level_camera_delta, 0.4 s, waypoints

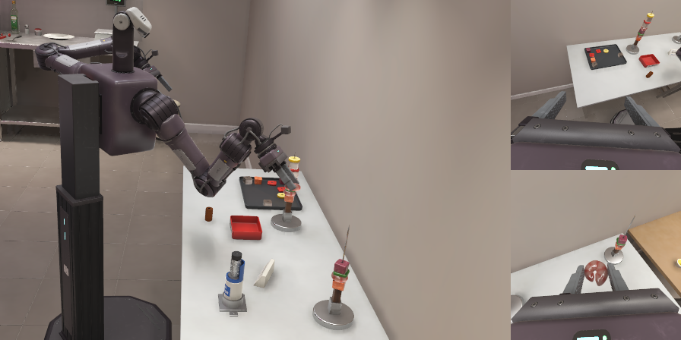R 173 619 1484, 67 69 -27, -26 -12 -96, 43. L -348 577 2313, 73 67 -16, -21 0 -98, 110. Base. Camera 950, 4 37 93, 100 -10 0

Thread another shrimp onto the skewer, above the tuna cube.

R540489403506498499499 L500499498500500500500 B500500500
